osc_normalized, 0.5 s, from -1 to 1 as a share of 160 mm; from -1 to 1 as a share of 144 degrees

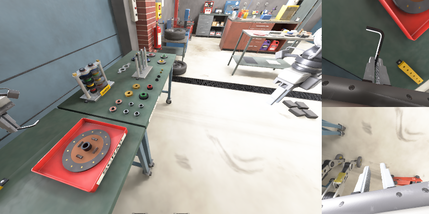R 420 -418 234, 0 0 -100, 35 -94 0, 24. L 365 596 128, -15 -5 -99, -95 -28 16, 6. Base. Head 0 45. Camera 121 0 496, 71 0 -71, 0 -100 0

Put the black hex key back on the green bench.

[0.000, 0.000, 0.000, 0.000, 0.000, 0.000, 0.56, 0.037, 0.290, -0.575, 0.011, -0.048, -0.047, 1.00, 0.000, 0.000, 0.000, 0.000, 0.000]
